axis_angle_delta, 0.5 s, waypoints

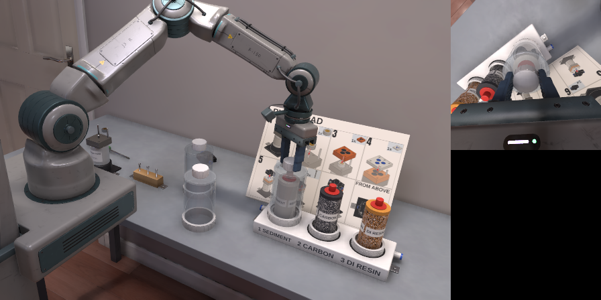R 438 -418 1015, 0 0 -100, 50 87 0, 42. Base. Camera -473 -710 1497, 79 42 -44, 49 -87 6

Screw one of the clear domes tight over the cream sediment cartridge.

position: 0.1 0.1 0.0; rotation: 0.00 -0.01 -1.00 28.7; gripper: 3.3
base: 0.0 0.0 0.0
